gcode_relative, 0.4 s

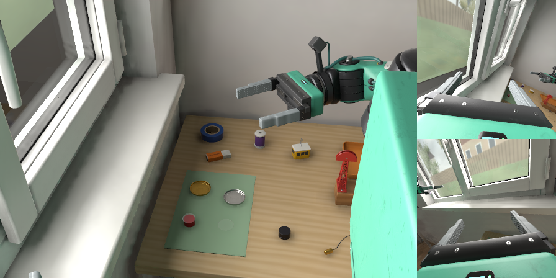R 287 -531 272, 88 46 -6, 46 -89 -5, 110. L 520 16 377, 44 -90 -7, -90 -44 6, 110. Camera 231 270 800, 14 -79 -60, -99 -16 -3

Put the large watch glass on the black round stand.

T1 G91 G1 X13.4 Y-6.0 Z-12.9 A-1.0 B5.7 C-2.8 S110.0
